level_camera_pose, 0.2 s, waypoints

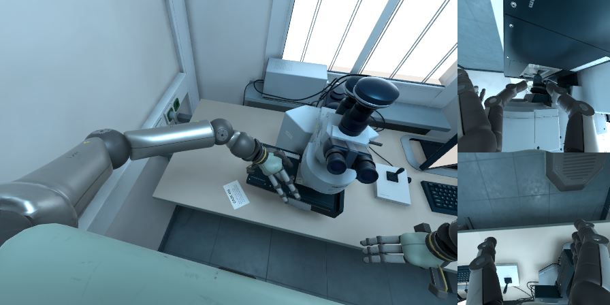R 460 626 92, 0 100 0, -97 0 24, 126, tips 0 -75 145, 23 74 147, 0 74 147, -23 74 147. L 216 618 362, 76 65 -2, 5 -3 100, 32, tips 0 31 145, 23 -103 129, 0 -19 147, -23 -103 129. Camera 867, 0 81 59, 100 0 0
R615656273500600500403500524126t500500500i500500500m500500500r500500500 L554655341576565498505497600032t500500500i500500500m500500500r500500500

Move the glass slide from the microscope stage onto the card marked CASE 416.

R615657273500600500403500524126 L554655340576565498505497600022t500493499i500500499m500502500r500500499
